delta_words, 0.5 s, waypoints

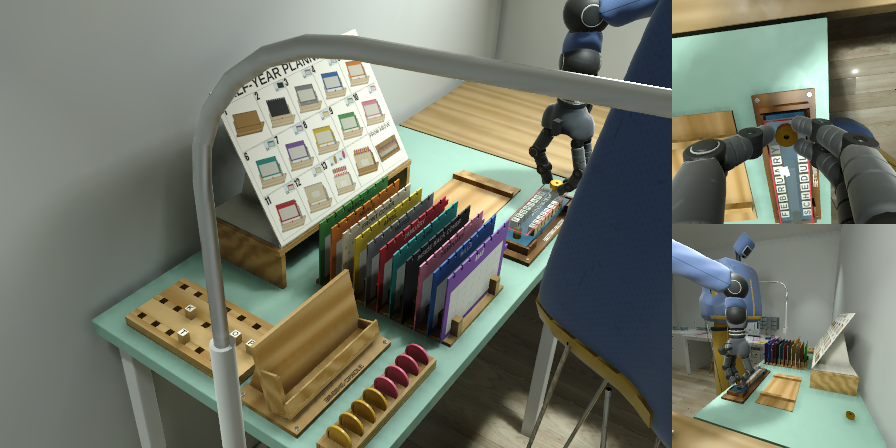R 475 784 1342, 0 100 -1, 67 0 -74, 20, tips 0 -22 176, 15 18 176, -15 23 177. Base. Camera 856, 0 56 83, 100 0 0

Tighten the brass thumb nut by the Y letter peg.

R left 3 up 16 cw 1 open 14t500493501i500513502m500505501 B500500500
